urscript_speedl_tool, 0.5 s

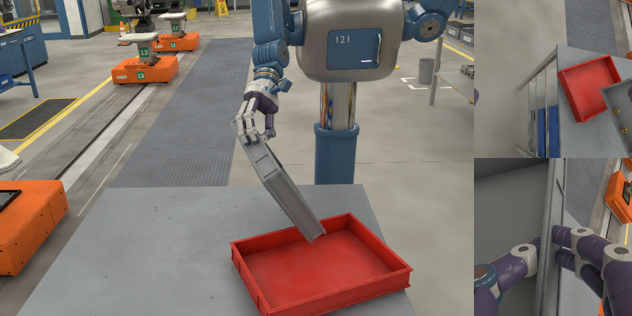R 17 361 856, -22 59 -77, -67 -67 -32, 0, tips 0 -11 146, 12 4 145, -12 8 146. L 537 199 824, -37 67 -64, -91 -39 13, 126, tips 0 75 145, 12 -74 147, -12 -74 147. Camera 621, -2 42 91, 100 6 0

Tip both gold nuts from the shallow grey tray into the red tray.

speedl(in_tool([0.112, 0.007, 0.037, 0.05, 0.11, -0.97]), a=5) # right
rq_move(255) # right
set_thumb([0.000, 0.000, 0.000]) # right
set_index([0.000, 0.000, 0.000]) # right
set_middle([0.000, 0.000, 0.000]) # right
speedl(in_tool([0.000, 0.000, 0.000, 0.00, 0.00, 0.00]), a=5) # left
rq_move(0) # left
set_thumb([0.000, 0.000, 0.000]) # left
set_index([0.000, 0.000, 0.000]) # left
set_middle([0.000, 0.000, 0.000]) # left
